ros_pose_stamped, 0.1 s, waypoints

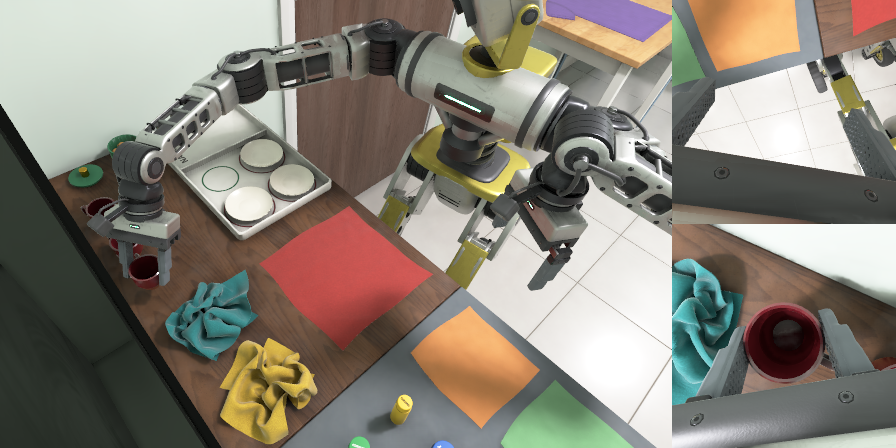R 657 -283 69, 36 18 -91, 45 -89 0, 57. L 303 218 222, 0 0 -100, -63 -78 0, 110. Base. Camera 813 236 750, -53 -38 -76, -63 78 5
right_pose: {position: {x: 0.6568, y: -0.2830, z: 0.0687}, orientation: {x: -0.951, y: -0.228, z: -0.203, w: 0.048}}
right_gripper: {position: 0.0574}
left_pose: {position: {x: 0.3032, y: 0.2179, z: 0.2221}, orientation: {x: -0.943, y: 0.334, z: 0.001, w: 0.001}}
left_gripper: {position: 0.1100}
base: {forward: 0.0000, left: 0.0000, turn_left: 0.000}

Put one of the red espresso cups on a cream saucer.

right_pose: {position: {x: 0.6318, y: -0.2826, z: 0.0799}, orientation: {x: -0.954, y: -0.216, z: -0.203, w: 0.047}}
right_gripper: {position: 0.0535}
left_pose: {position: {x: 0.3029, y: 0.2179, z: 0.2221}, orientation: {x: -0.942, y: 0.335, z: -0.003, w: -0.002}}
base: {forward: 0.0003, left: 0.0000, turn_left: 0.000}
